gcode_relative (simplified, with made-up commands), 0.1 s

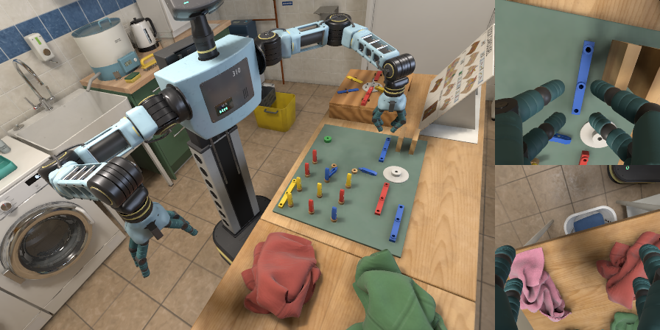R 361 -441 258, 0 0 -100, 0 100 0, 112, tips 19 -66 131, 19 66 131, -19 66 131, -19 -66 131. L 474 382 118, 0 1 -100, 91 42 0, 23, tips 19 20 131, 19 -20 131, -19 -20 131, -19 20 131. Base. Camera 796 -450 776, -62 40 -68, 67 71 -19

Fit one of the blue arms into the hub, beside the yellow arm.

T1 G91 G1 X0.0 Y-0.4 Z-0.2
T2 G91 G1 X2.2 Y-5.0 Z-8.8 A0.0 B0.1 C-1.1 S23.0
